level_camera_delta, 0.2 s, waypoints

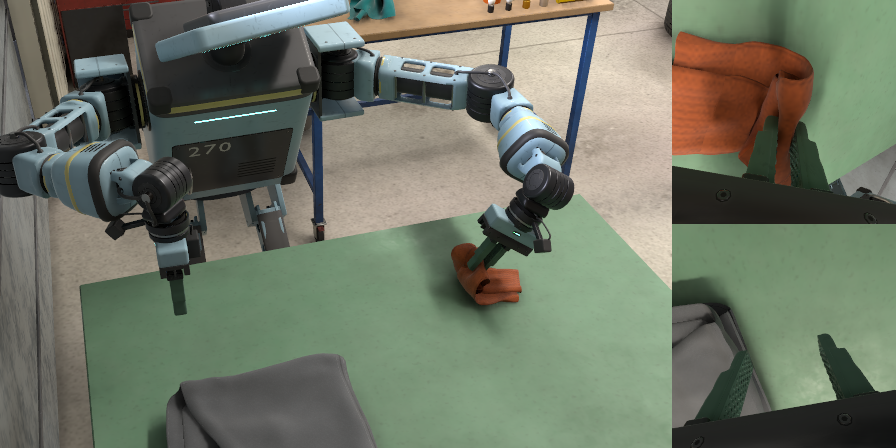R -264 927 1075, 2 100 -9, -24 9 97, 61. L 275 1039 1293, -55 83 -8, -82 -56 -10, 13. Base. Camera 1091, 0 59 81, 100 0 0

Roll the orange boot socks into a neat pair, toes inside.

R500500500 L505503500498502515496
